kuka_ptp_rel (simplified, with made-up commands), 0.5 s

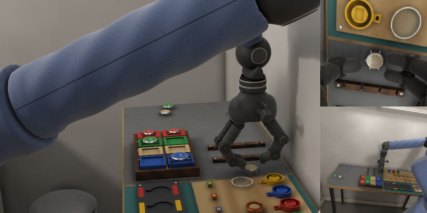R joints 129 45 -127 113 -72 21 1, 703 -305 23, 0 0 -100, -88 47 0, 36, tips 0 -30 159, 15 28 160, -15 28 160. Torso joints 414. Base. Camera -156 -1076 550, 58 75 -32, 78 -62 -5

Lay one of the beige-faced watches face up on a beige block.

PTP_REL {A1 -1.47, A2 0.19, A3 -0.10, A4 0.25, A5 0.79, A6 -1.46, A7 0.31}
GRIP(34.6)
SET_thumb({thumb_x 0.0, thumb_y 1.5, thumb_z 0.0})
SET_index({index_x 0.0, index_y -1.5, index_z 0.4})
SET_middle({middle_x 0.0, middle_y -1.6, middle_z 0.5})
